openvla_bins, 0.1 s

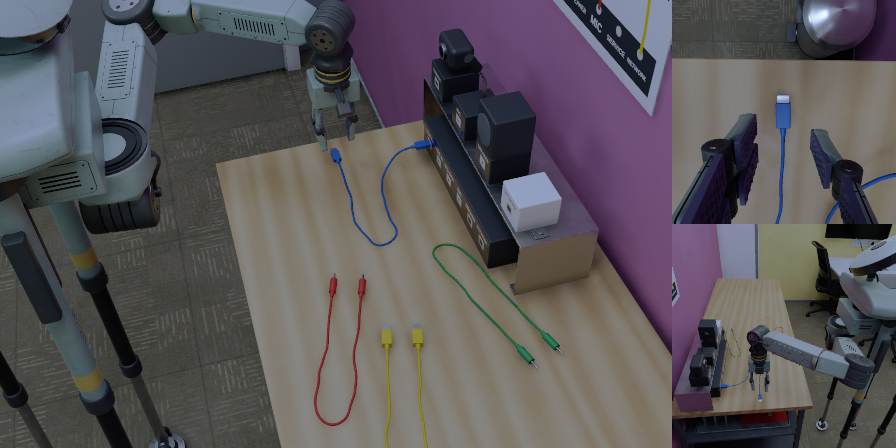R 0 -169 1593, 4 63 78, 97 -22 13, 43. Base. Camera 1081, -6 -70 -71

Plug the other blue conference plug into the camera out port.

128 131 130 128 128 127 75 128 128 128
